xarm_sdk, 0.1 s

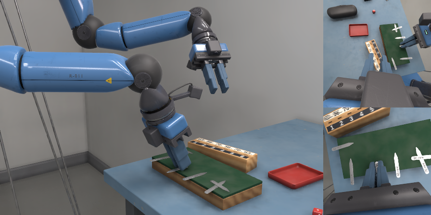R 452 -137 897, 35 25 -91, 58 -82 0, 8. L 552 22 1031, 19 -66 -73, -96 -27 0, 20. Camera 419 -850 1197, -1 97 -24, 100 1 -1
right.set_servo_cartesian([451.8, -136.6, 896.8, 180.0, -25.1, 35.3])
right.set_gripper_position(70)
left.set_servo_cartesian([551.9, 21.8, 1031.1, -179.9, -43.1, -74.2])
left.set_gripper_position(179)

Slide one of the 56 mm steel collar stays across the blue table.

right.set_servo_cartesian([452.1, -136.6, 895.5, 180.0, -25.1, 35.7])
right.set_gripper_position(206)
left.set_servo_cartesian([552.1, 21.7, 1031.0, -180.0, -43.1, -74.2])
